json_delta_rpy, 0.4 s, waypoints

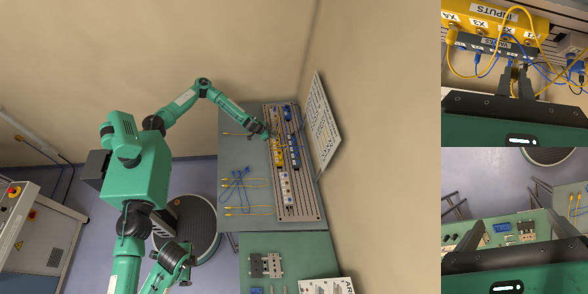R 299 -386 372, 0 0 -100, 0 100 0, 110. L 732 341 133, 74 1 -68, -3 100 -1, 13. Base. Camera 527 -484 1298, -10 55 -83, 99 0 -12

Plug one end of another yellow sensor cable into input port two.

{"right": {"position": {"x": -0.7, "y": 0.1, "z": 0.2}}, "left": {"position": {"x": 14.5, "y": -21.4, "z": -29.9}, "rotation": {"roll": 0.1, "pitch": -2.6, "yaw": 0.1}, "grip": 0.00}, "base": {"forward": 0.0, "left": -0.1, "turn_left": 0.0}}
